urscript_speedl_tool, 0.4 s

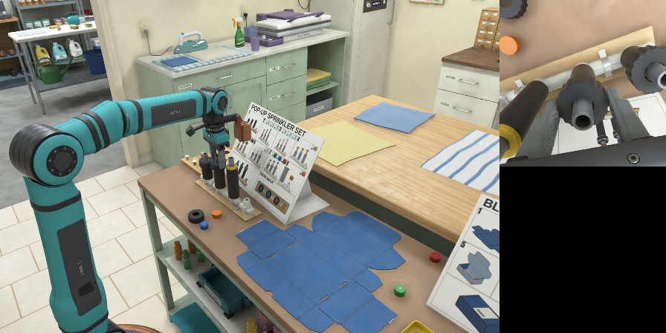R -140 657 1205, 0 100 0, -51 0 86, 52. Base. Camera 793, -2 49 87, 100 4 0

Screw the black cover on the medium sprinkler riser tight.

speedl(in_tool([0.000, 0.000, 0.001, -0.01, -0.02, 1.92]), a=5)
rq_move(161)
set_base([0.000, 0.000, 0.000])
